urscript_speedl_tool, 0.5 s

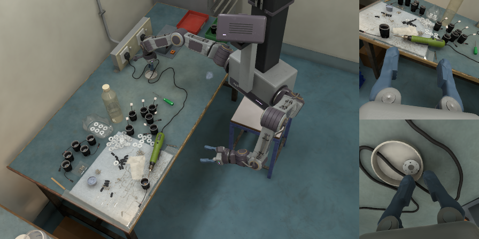R -311 1596 1645, 1 100 0, -48 0 88, 13. L 0 1430 885, -92 26 30, 31 0 95, 57. Base. Camera 1632, -7 79 61, 100 8 0

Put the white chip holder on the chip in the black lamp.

speedl(in_tool([0.017, 0.004, 0.002, 0.01, -0.01, 0.15]), a=5) # right
rq_move(209) # right
speedl(in_tool([0.000, 0.000, 0.000, 0.00, 0.00, 0.00]), a=5) # left
rq_move(53) # left
set_base([0.000, 0.000, 0.000])
